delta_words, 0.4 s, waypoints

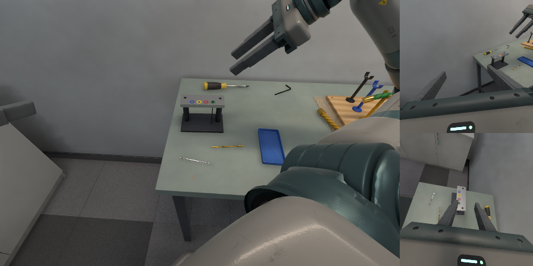R 96 236 456, -62 75 24, 14 -20 97, 51. L -364 210 266, 34 37 87, 93 1 -37, 128. Camera 1284, 0 75 66, 100 0 0

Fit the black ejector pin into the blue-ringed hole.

R left 32 down 38 away 4 tipnear 9 ccw 5 tipright 30 close 15 L right 0 tipaway 0
